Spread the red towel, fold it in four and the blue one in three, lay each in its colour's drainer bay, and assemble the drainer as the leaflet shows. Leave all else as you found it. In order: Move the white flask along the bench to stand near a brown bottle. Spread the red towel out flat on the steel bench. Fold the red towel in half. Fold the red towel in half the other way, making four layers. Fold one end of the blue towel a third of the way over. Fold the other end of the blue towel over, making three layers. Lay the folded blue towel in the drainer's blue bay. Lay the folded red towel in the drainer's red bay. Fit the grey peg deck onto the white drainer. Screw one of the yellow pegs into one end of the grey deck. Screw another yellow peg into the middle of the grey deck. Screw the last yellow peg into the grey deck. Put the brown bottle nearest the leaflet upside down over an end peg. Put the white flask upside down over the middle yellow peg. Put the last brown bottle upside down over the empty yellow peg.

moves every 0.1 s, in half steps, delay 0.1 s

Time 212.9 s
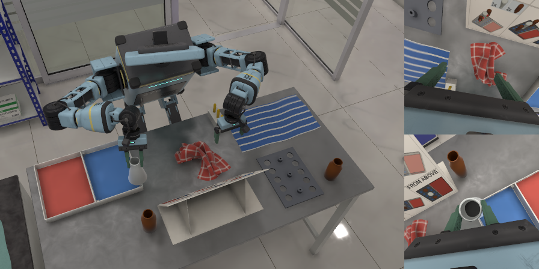C552 R448833465507587451401500486041e370800504 L546832507500600501409500458110e575788577

R453508403
R454516404
R455524406499500498500e493518499
R456530408e497512499
R456532408
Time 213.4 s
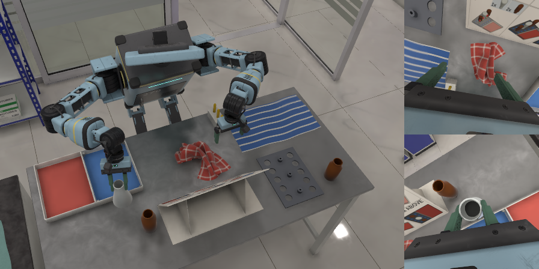C552 R435837439507587451401500486041e366805505 L546832507500600501409500458110e575787577

R456532408
R458532407
R459536411
R471544432
R482552457
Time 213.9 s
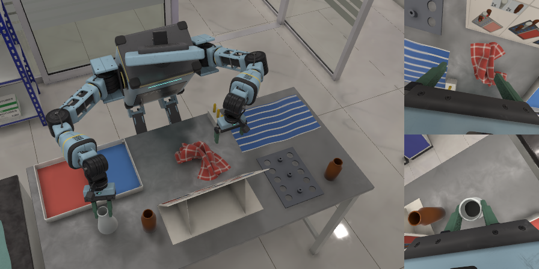C552 R423846415507587451401500486041e371809502 L546832507500600501409500458110e575788577

R493548479
R499536494e501508497
R503518501
hold
hold
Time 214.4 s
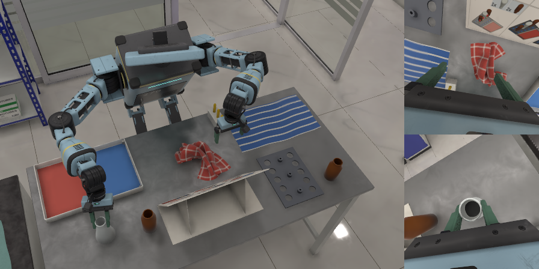C552 R421855411507586450401500486041e372813501 L546832507500600501409500458110e575788577

R501502502500500500524 L503522494489510497460
L504544486478518496460
R500502500 L506554486473522496460
R502492499 L506554486473522496460
R499462507 L503552485472522494467e531522529
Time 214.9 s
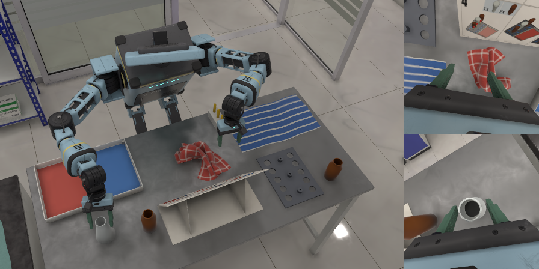C552 R421855411507586450401500486065e372813501 L547841504502599485404498471070e580792580

R500430518502498499479 L503552485470524495500
R506418533502492499500 L504548486470524495500
R517430545501484502500 L505552488473522496500
R532458556501474502500 L501550486473522496500
R542484562503466501500 L501550486473522496500
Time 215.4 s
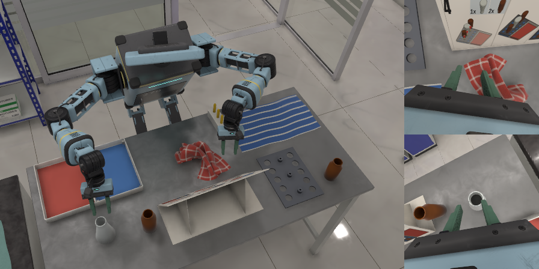C552 R424839419511587451403499477044e370808503 L548855501500592460400497492044e588800587

R546498566504462503500e479498511 L501550486472522494500
R548502570504462503500e484494508 L502546487475520495500
R550500569501462502500 L502528495483514498500
R548502570503462501500 L502510499
R548502570504462503500
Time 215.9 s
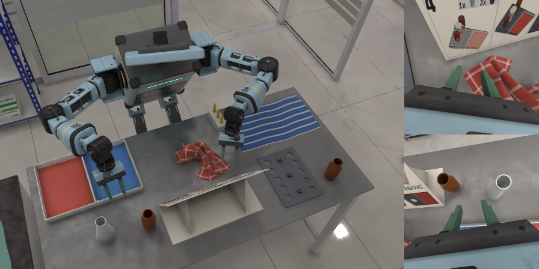C552 R438838439526588461418499443044e364807506 L548865498495582443400500510044e593809593

R545500569504462503500
R548500570503460501500
R546502570503460501500
R546504570504462503500e506492499
R545504569504462503500 Le500496500
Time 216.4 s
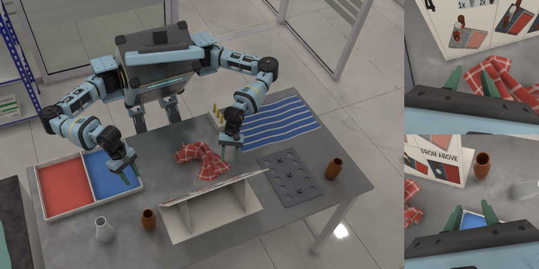C552 R449838456535589473441499419044e363808506 L548865498495582443400500509044e593809593

R545504569501462502500e512498493
R546508570501462502500
R545522571502462504500
R545516569501462502500
R545522571502460504500
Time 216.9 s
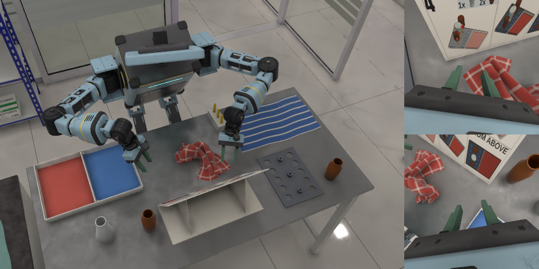C552 R463841476541591489476499403044e368808503 L548865498495582443400500509044e593809593

R544524570502462504500
R544528570499462503500e534502487
R544532570499462503500e535504486
R544532570499462503500e542506485
R544532570499462503500e546506485
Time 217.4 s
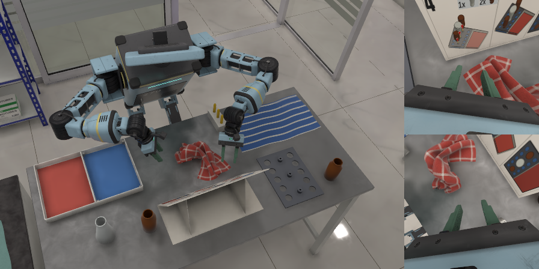C552 R474848493539592502508499400044e375809500 L548865498495582443400500509044e593810593

R542536571500462504500e548508484
R544534570501462502500
R543532568501462502500
R541534569499462503500
R541534569499462503500
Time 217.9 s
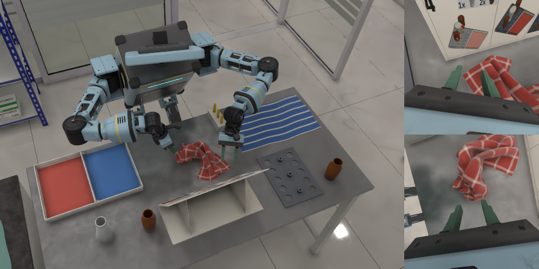C552 R486857512534593515543499410044e389812496 L548865498495582443400500509044e593809593

R541534569499462503500e571510494
R541532569499462503500e571508497
R538530563499464503500
R525520539499478503500
R509508513
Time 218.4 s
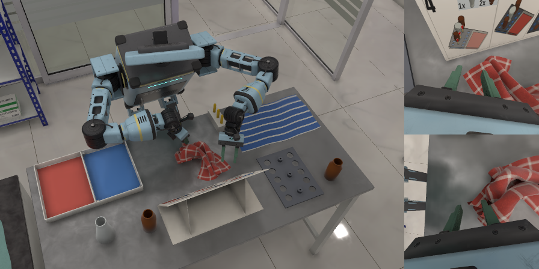C552 R496866529524594524571500429044e407815494 L548865498495582443400500509044e593809593

hold
hold
R504526500 L500526504
R510550502 L500550509
R510552502 L499554507e501518497
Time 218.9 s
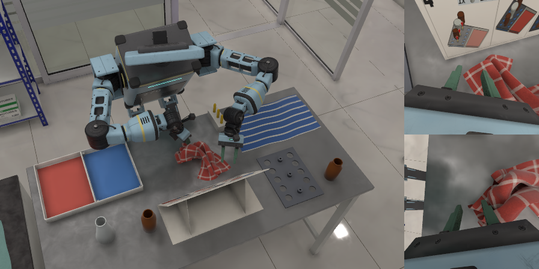C552 R497870530524594524571500430044e410817494 L548869499495582443400500509044e593810593

R507540501 L499540503
R502532499 L499532503
R500528500 L501528502
R500516500 L502516499
hold
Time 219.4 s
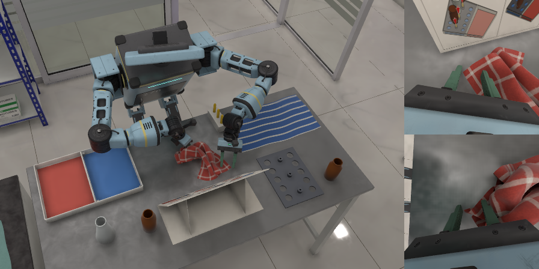C552 R498878530525594524571499430044e411823494 L548878499494581442400500509044e594815592

hold
hold
R503510496501500502489e504498500 L496510500502500499489
R507510492501500502478e507498501 L491510500502500499478
R509510491 L487510500
R507510492504500503490 L489510501504500498490
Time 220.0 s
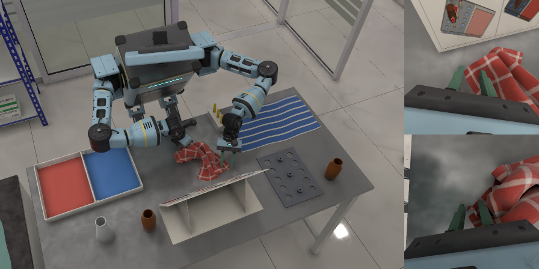C552 R500878529525594523571498430022e412822494 L547878499494581442400499509023e593815592

R509510491502500504490 L488510502502500499490
R507510492502500504493 L488510502502500499491
R509510491501500502494 L488510502502500499494
R508510489 L487510500
R505510493 L491508500
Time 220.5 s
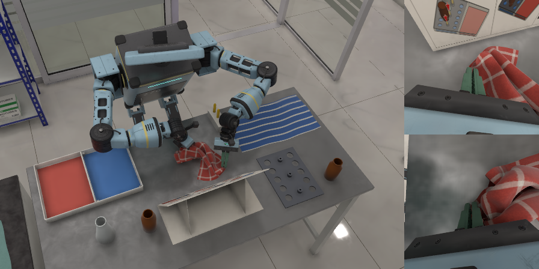C552 R502878527525594524571500430004e413823495 L544878500495581442400500509003e593815590

R503508496
hold
hold
R500472500 L500472500
R500434500 L500434500
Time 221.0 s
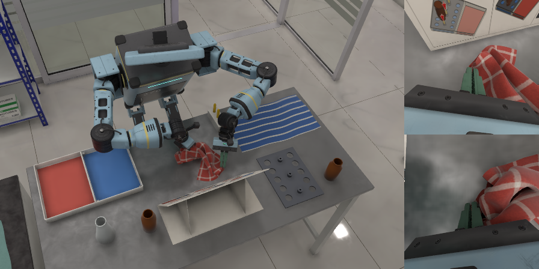C552 R502878527524594525571500430004e414823495 L543878500495582442400500509003e592815590

R500408500e501448502 L500408500e499450512
R498406501e501444502 L499406503e498450508
R498406501e502448504 L500404500e495454507
R500404500e504452507 L501406497e492454506
R499402498500498500500e505450509 L501404497e496472505
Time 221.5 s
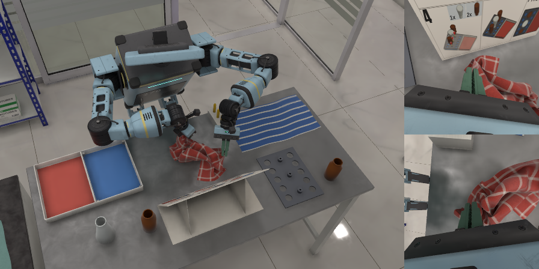C552 R502851526524594524571500429003e414808496 L543851500495582443400500509003e592802593

R499404498e506450511 L500402500500498500500e488456504
R500404500e507450512 L500404500
R498404501 L499402498
R497404499 L499404498
R499404498498500501500 L501404497498498501500
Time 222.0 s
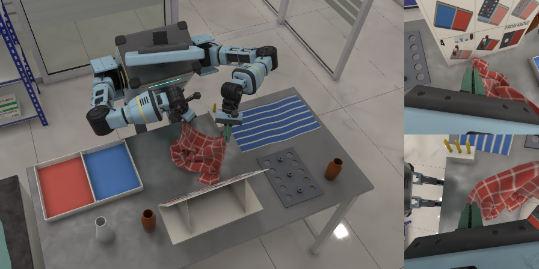C552 R502828526524594524571500430003e415798498 L543827499495582443400500508003e589793594

R498404496e511446521 L503404496e482460500
R496406493497498499500e510446524 L503408494498498501500e478458498
R491424475491498500500 L509424479494490506500
R487450462488498502500 L514448467490484507500
R491474471492500502500 L513472473492488506500
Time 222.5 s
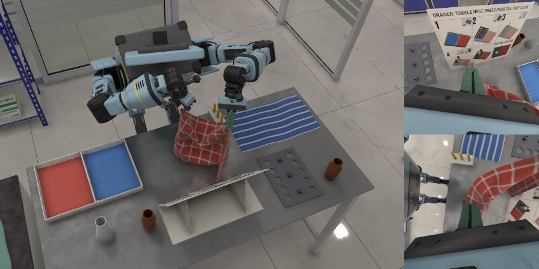C552 R500803521523596519572496431003e418784504 L545803495496579439400496501003e583783592

R496492488 L505490488496496502500
hold
hold
hold
hold
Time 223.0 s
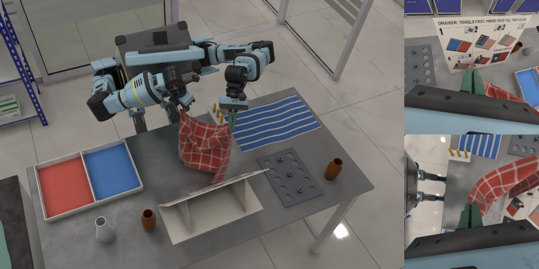C552 R500802520522596518572496431003e418783504 L545802494497578438400496500003e583783592

hold
B499497503
B497492507
B495486511
B494482513
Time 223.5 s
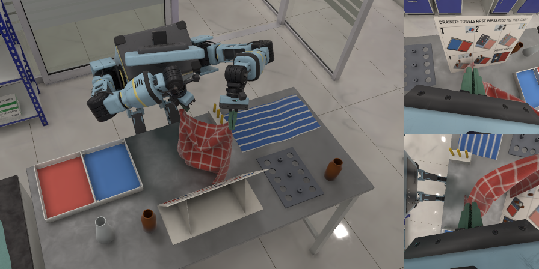C552 R499803520522596518573496432003e418783504 L545802495497578437400495498003e582783593

B493478517
B492474520
B491470523
B490467525
B489465527
